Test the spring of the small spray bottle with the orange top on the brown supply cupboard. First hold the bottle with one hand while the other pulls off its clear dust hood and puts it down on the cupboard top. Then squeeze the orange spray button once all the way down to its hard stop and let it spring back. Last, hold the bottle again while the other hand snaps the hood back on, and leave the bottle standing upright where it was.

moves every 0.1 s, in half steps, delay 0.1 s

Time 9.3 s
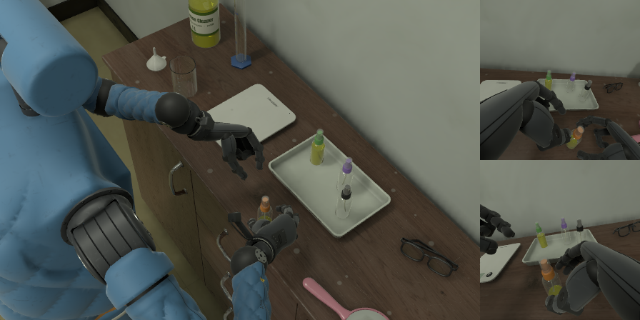C552 R514805444474567569593500536050t517513623i526579625m506580625r487540567e501754326 L504779459539575446433483428013t517475623i525433624m506456574r487460566e416777512

R493510513r500500501 Lm500500501
R496504507r500500501
Ri500501500
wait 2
Rt500506500i499494500m500494500
Rt500511500i499488500m500489500
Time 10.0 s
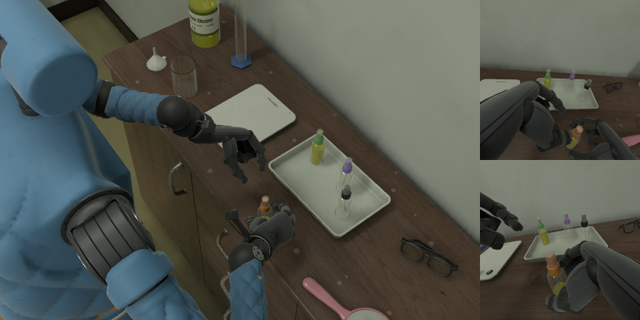C552 R513807447474568569593500536048t517514623i526579625m506579625r487540567e500759329 L504780459539575446433483427019t517479624i526429625m506456575r487460567e416777511

Rt500512500i499488500m500488500
Rt500511500i499487500m500488500
Rt500498500i500499500m500499500
Rt501508498i500496499m500496498r500500499
Rt502520495i499493497m500493496r500500497
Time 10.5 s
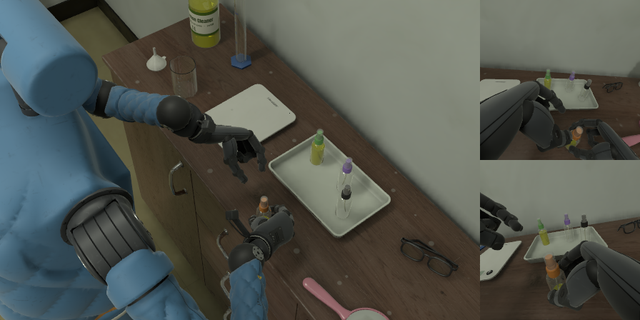C552 R513807447474567569593500536029t517522624i525567626m506568626r487540567e500759329 L504780459539575446433483427019t517479624i526429625m506456575r487460567e416777511

Rt502527492i499488496m500489495
Rr500500497
Rt502526492i499486496m500487495r500500497
Rr500500497
Rr500500497
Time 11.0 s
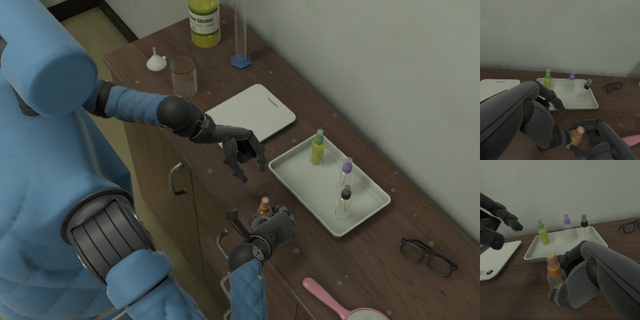C552 R513807447474568569593500536027t517524623i525567625m506568624r487540563e500759329 L504780459539575446433483427019t517479624i526429625m506456575r487460567e416777511

Rr500500497
L497500497t500497500i500501500
Rr500501497 L501508493t500493499i500505499m500500499r500500499
L507518484t500497500i500502500m500500501r500500499
L512526476t500497500i500502500m500500499e507502487
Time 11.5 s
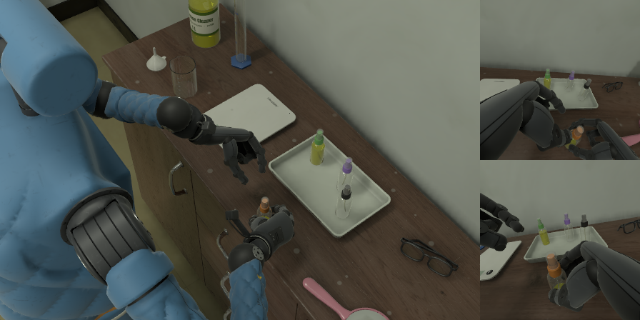C552 R513807447474568569593500536027t517524623i525566625m506568624r487540559e500759329 L505781458539575446433483427016t517476624i526430625m506456575r487460567e416778510

Rr500501499 L515532473t500494499i499505499m500500498r500500498
L515534473t500501500i500500501m500499500r500500501
L514530474i500499500m500500501r500500501
L510524481i500497501
L507516487
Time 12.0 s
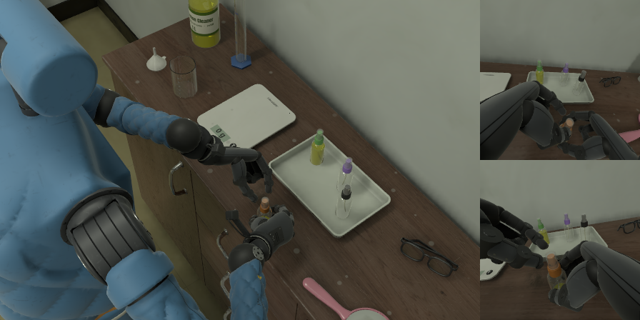C552 R513807447474568569593500536027t517524623i525566625m506568624r487542557e500759329 L509790451539575446433483427012t517473623i525433625m506456574r487460566e418779505

L504508493
L500502497
hold
L497498500
Lt500496500i500504500
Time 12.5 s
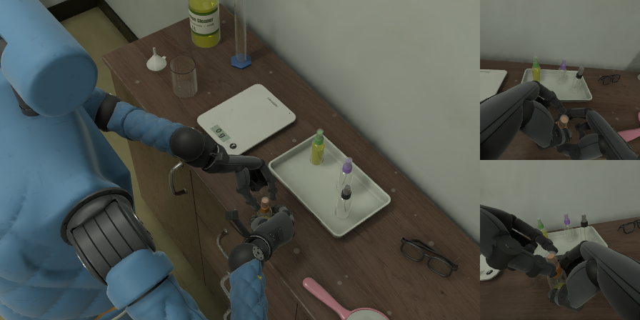C552 R513807447474568569593500536027t517524623i525566625m506568624r487542557e500759329 L511793449539575446433483427015t517475624i525432625m506456575r487460567e418780503

Lt500491500i499509500
Lt500497499i500503499
Lt500493499i499507498m500500498r500500499
Lt500497500i500502500m500501500r500500501
Lt500498500i500499500m500500501
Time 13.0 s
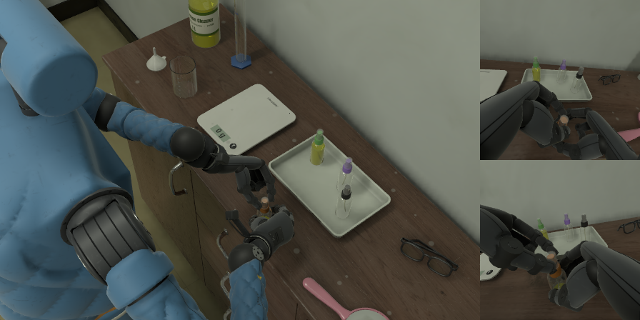C552 R513807447474568569593500536027t517524623i525566624m506568624r487542557e500759329 L511793449539575446433483427006t517470623i525437624m506456575r487460567e418780503

Li500502499m500500501r500500499
Lt501494498i499508497m500500497r500500497
Lt501490497i499513496
Li499511496r500500497
Lt501489497i499512497m500500497r500500497
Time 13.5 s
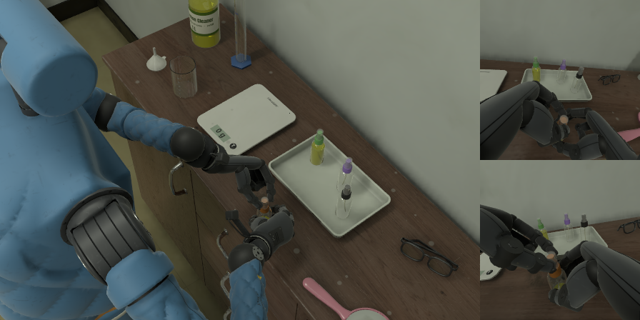C552 R513807447474568569593500536027t517524623i525566625m506568624r487542557e500759329 L511793449539575446433483427004t517468623i525439624m506456573r487460565e418780503

Lt502489497m500500497r500500497
Lm500500497r500500497
Li499511496m500500497r500500497
L497494500
L497490500m500500497r500499497
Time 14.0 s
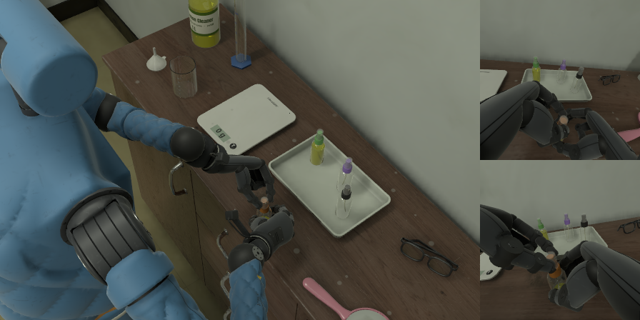C552 R513807447474568569593500536027t517524623i525566624m506568624r487542557e500759329 L511793449539575446433483427003t516468623i525440625m506457568r487460560e418780503

L497478500
L496466501m500500497
L493462510m500499498r500499499
L489466520e507488521
L481480537
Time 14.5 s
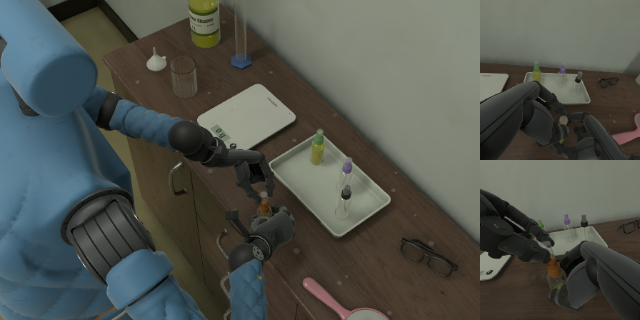C552 R513807447474568569593500536027t517524623i525566624m506567624r487542557e500759329 L510786449539575446433483427003t515468623i525440625m506456564r487459557e420779503

L475496551
L473522554
L475544549
L482568536t504488497m500499499r500499500
L488584524e452512512
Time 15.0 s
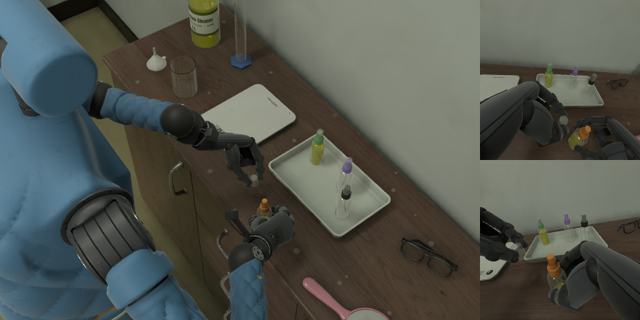C552 R513807447474568569593500536027t517524623i525566624m506568624r487542557e500759329 L505790462539575446433483427003t515468623i525440625m506456564r487458557e411779513

L490588513e462512505
L492582509e470512496
L494564506500500500500
L497544503
L497526503
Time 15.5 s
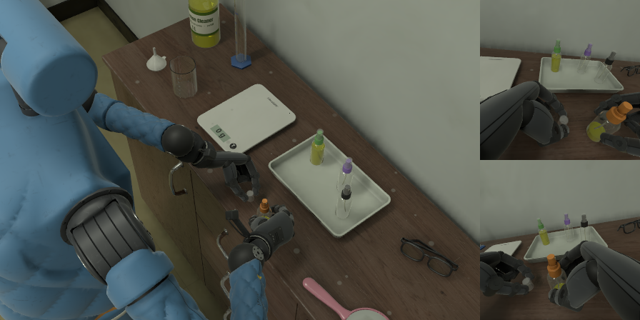C552 R513807447474568569593500536027t517524623i525566624m506568624r487542557e500759329 L503812466539575446433483428004t516467623i525440625m506455563r486457557e401783513

L497510500
hold
hold
Lt502494498i500506498
Lt499500500i500501500
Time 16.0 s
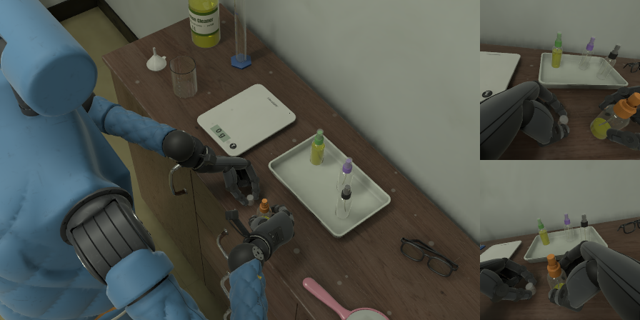C552 R513807447474568569593500536027t517524623i525566624m506568624r487542557e500759329 L503816466539575446433483428004t516467623i525440625m506455563r486457557e400784512

Lt500501500i500499500
Lt500502500i500499500
Lt500502500i500498500
Lt500503500i500498500
Rt503527491i499487496m500488496r500501500 Lt500504500i500495500m500501504r500501504
Lt501504500m500500506r500501505
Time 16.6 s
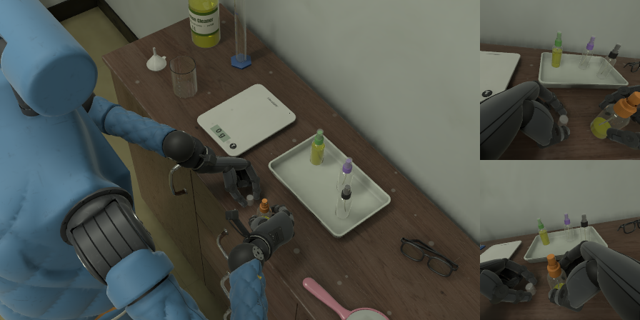C552 R513807447474568569593500536027t517524623i525566624m506568624r487542557e500759329 L503816466539575446433483428009t516471623i525436625m506455563r486457557e400784512

Li500497500m500500506r500501505
Lm500500506r500501505
L499492501t500504500i500497500m500501505r500501504
L497484500m500501504r500501504
L499468499m500501503
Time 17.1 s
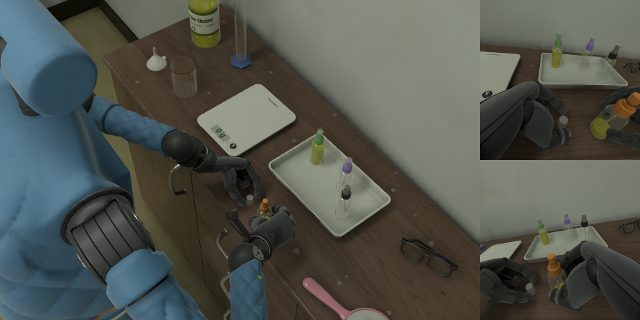C552 R513807447474568569593500536026t517524623i525567625m506568624r486543557e500759329 L503815466539575446433483428015t517475623i525431625m506456572r487459565e400784512

L500446494
L500426489m500500501e527488507
L500410483e537484505
L501408476e545484496
L502416466e549486486
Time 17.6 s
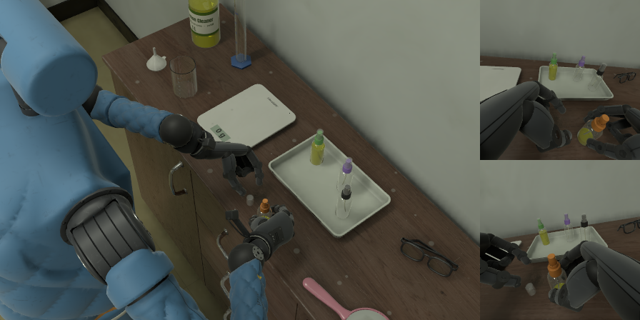C552 R513807447474568569593500536026t517524623i525567625m506568624r486543557e500759329 L503797463539575446433483427018t516478623i526430625m506456575r487459566e405781513

L502434455
L505460443
L506484442
L505502449
L501516465
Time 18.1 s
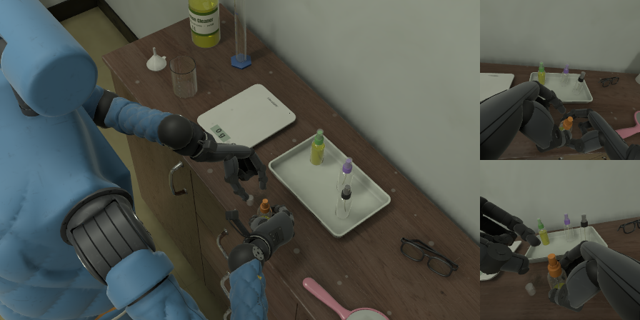C552 R513807447474568569593500536026t517524623i525567625m506568624r486543557e500759329 L505785449539575446433483428018t516478623i526430625m506456575r487459566e417780505

L498520484
L499522496
L497520503e493500507
L496518504
L497516503
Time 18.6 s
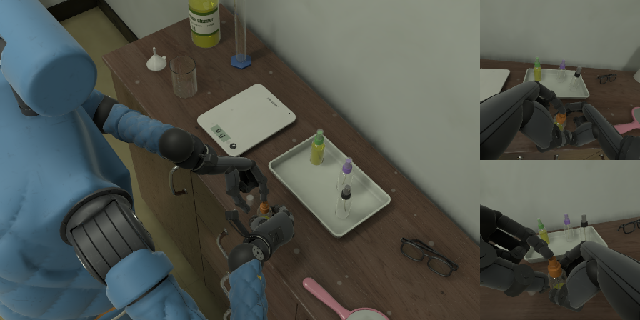C552 R513807447474568569593500536026t517524623i525567625m506568625r486543557e500759329 L506790446540574446433483428017t516478623i525432624m506456575r487459566e416781502

L496516501i500497501
hold
Li500495501
hold
Li500494501
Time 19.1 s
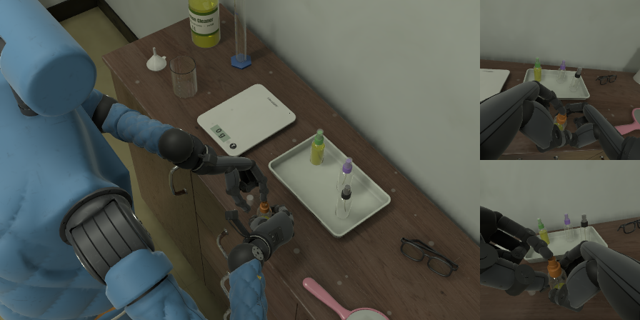C552 R513807447474568569593500536026t517524623i525567625m506568624r486543557e500759329 L506790446541574446433484428017t516478623i525433624m506456575r487459566e416781503

L496514499i500494501
L496510499i500493502
L496504499
L497494497
L496486501i500494501
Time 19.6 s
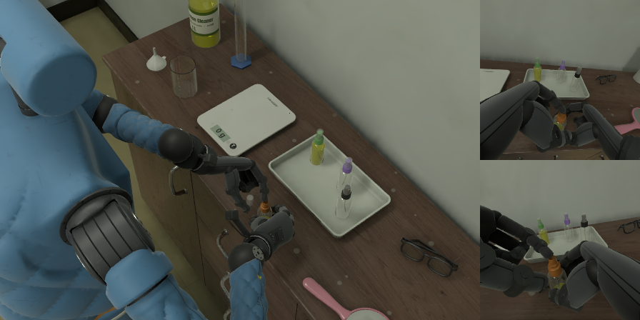C552 R513807447474568569593500536026t517525623i525567625m506568625r486543557e500759329 L506790446540574446433484428018t516478623i526430625m506456575r487459566e416781502

L493478513
L489478531i500497500
L485484550i500503499
L483500564i499505499e470494551
L480520570
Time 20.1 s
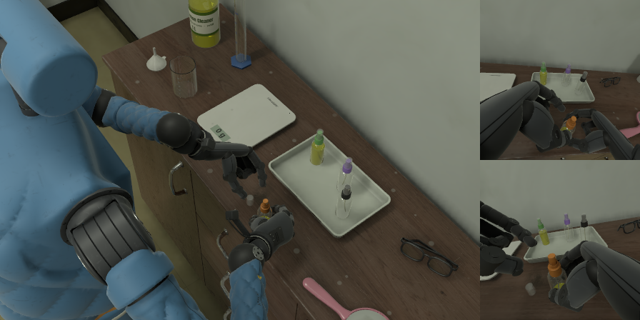C552 R513807447474568569593500536026t517525623i525567625m506568625r486543557e500759329 L504786454539575446433483428020t516478623i526427625m506456575r487459566e415780506

L483542564
L485562550
L488570538
L489568528e461504515
L492556520
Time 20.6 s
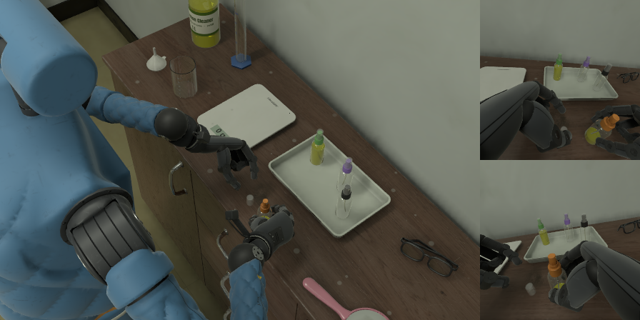C552 R513807447474568569593500536026t517525623i525567625m506568625r486543557e500759329 L500801468539575446433483428018t516478623i526430625m506456575r487459566e401781516

L495538514
L494520509
hold
hold
hold
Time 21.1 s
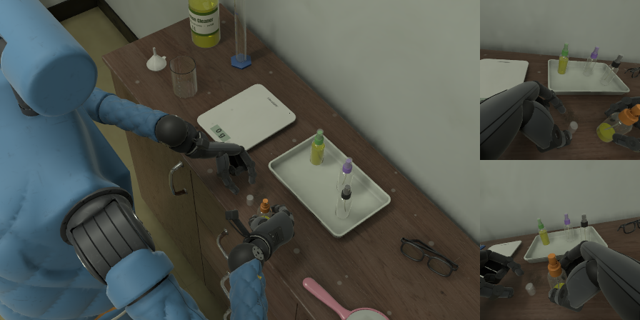C552 R513807447474568569593500536026t517525623i525567625m506568625r486543557e500759329 L499809471539575446433483428018t516478623i526430625m506456575r487459566e396782518

hold
hold
L499496499
hold
hold
hold
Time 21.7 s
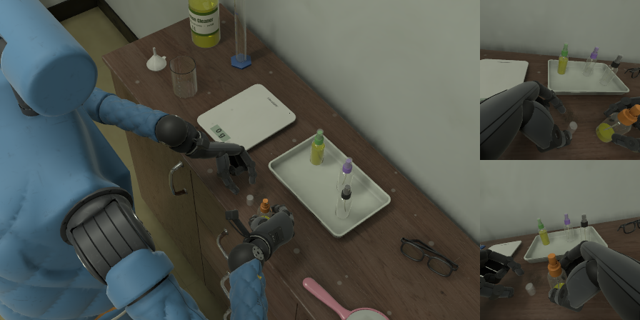C552 R513807447474568569593500536026t517525623i525567625m506568625r486543557e500759329 L499808471539575446433483428018t516478623i526430625m506456575r487459566e397782517

L500502497
L503506494t501496500i500505499m500500499r500500499
L505512489t500499500i500502500m500500501r500501500
L508518486i500502500m500500501
L508522483t501495499i500504499m500500499r500500499
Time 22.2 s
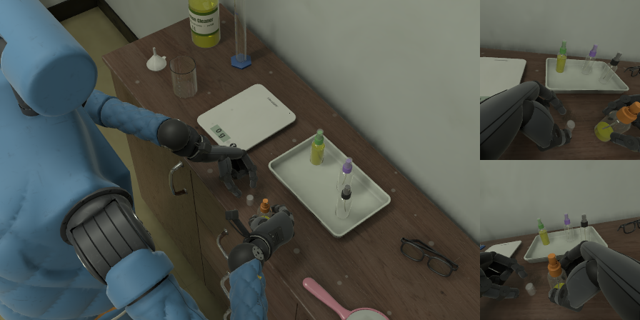C552 R513807447474568569593500536026t517525623i525567625m506568625r486543557e500759329 L501811469539575446433483428015t517476623i525432625m506456575r487460566e397782516

L508520483t500499500i500501500m500500499r500500501
L505514489t501496499i500504499r500500499
L503508494t499502501i500497501m500500501r500500501
L500502497
hold
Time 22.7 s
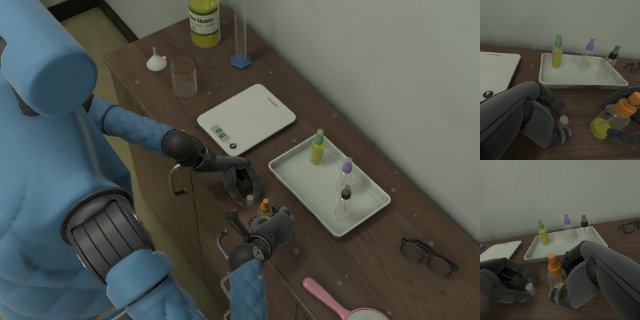C552 R513807447474568569593500536026t517525623i525567625m506568625r486543557e500759329 L503815466539575446433483428012t517474623i525434624m506456575r487460566e399784512

Lt500501500
L497498500t500494500i499506500
Lt500488500i499511500
Lt501495499i500503499m500500499
Lt501499500i500502500m500500499
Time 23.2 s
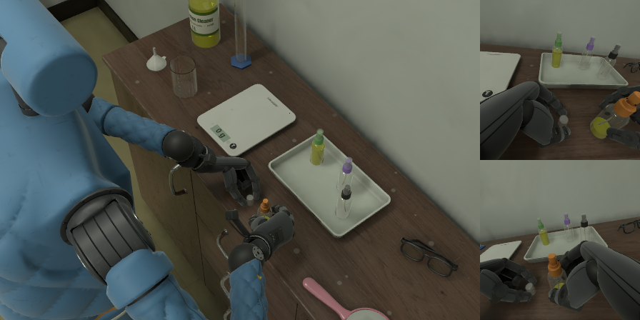C552 R513807447474568569593500536026t517525623i525567625m506568625r486543557e500759329 L503816466539575446433483428005t516469624i525438625m506456575r487460567e399784512

Lt501498499i500504499
Lt500493498i499509498m500500499r500500498
Lt501489497i499512496m500500497r500500497
Lt501489497
L497494500m500500497r500500497
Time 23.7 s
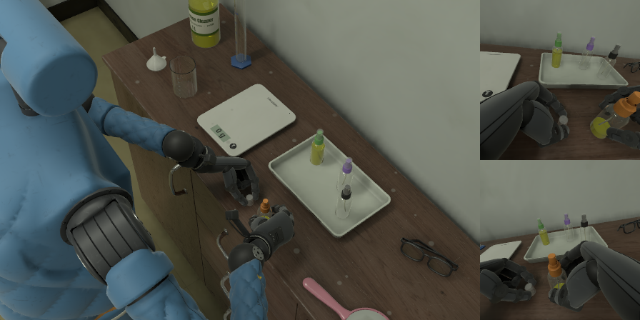C552 R513807447474568569593500536026t517525623i525567625m506568625r486543557e500759329 L503816466539575446433483428003t516468623i525440625m506456572r487460565e399784512

L497486500m500500497r500500497
L499472499t503490498m500500497
L500456497m500500497r500500497e517490511
L503436494
L503420491m500500497r500500497
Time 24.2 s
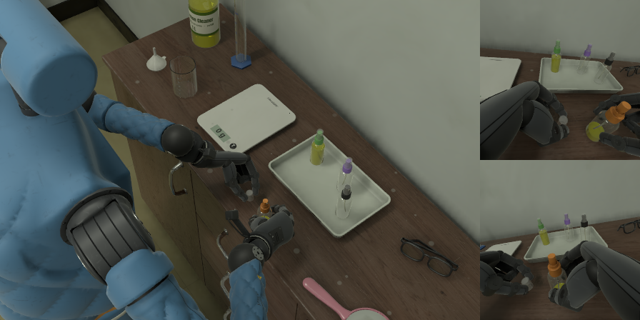C552 R513807447474568569593500536026t517525623i525567625m506568625r486543557e500759329 L503808465539575447433483427003t515468623i525440625m506456568r487460560e401783513

L503414486
L505416483e545482499
L512428473m500499498r500499499
L518448462
L520470453
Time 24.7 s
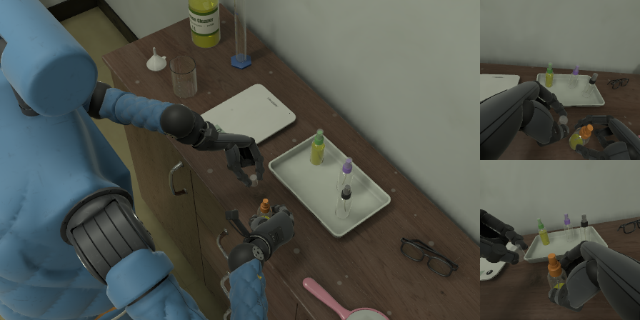C552 R513807447474568569593500536026t517525623i525567625m506568625r486543557e500759329 L506787460539575446433483428003t516468623i525440625m506456565r487459558e411779512

L523488450t504490497m500500499r500499499
L519496457
L512498470e521494481
L504498484
L500498494
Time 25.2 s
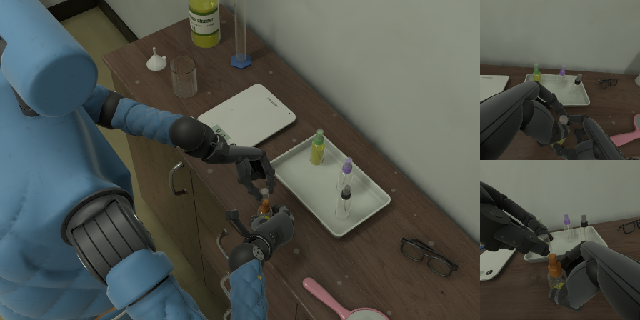C552 R513807447474568569593500536026t517525623i525567625m506568625r486543557e500759329 L511785449539575446433483428004t517468623i525440625m506455564r487458557e421778503

hold
hold
hold
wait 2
L497498503
hold
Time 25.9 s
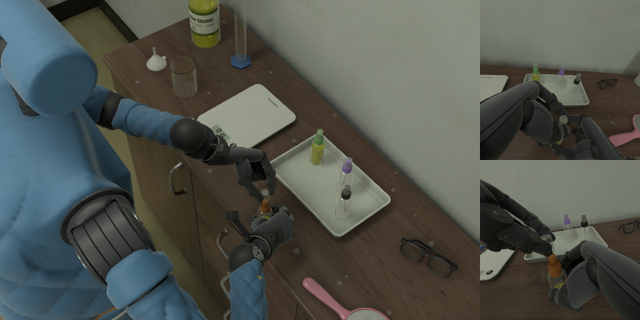C552 R513807447474568569593500536026t517525623i525567625m506568625r486543557e500759329 L511785448539575446433483428004t517468623i525440625m506455564r487458557e421778503

L496498501
hold
hold
hold
L500498500
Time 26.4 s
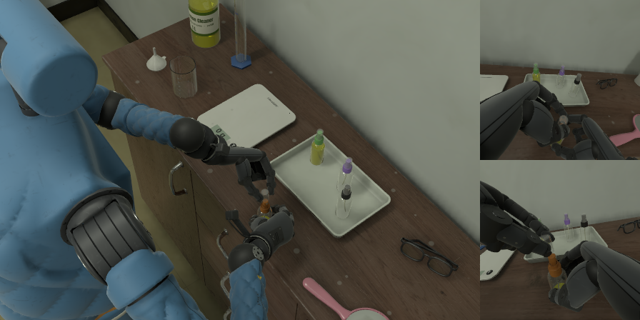C552 R513807447474568569593500536026t517525623i525567625m506568625r486543557e500759329 L511786449539575446433483428004t517468623i525440625m506455563r487458557e421778503

L500502500
L499506499
L497514500
L496518501
L496520501
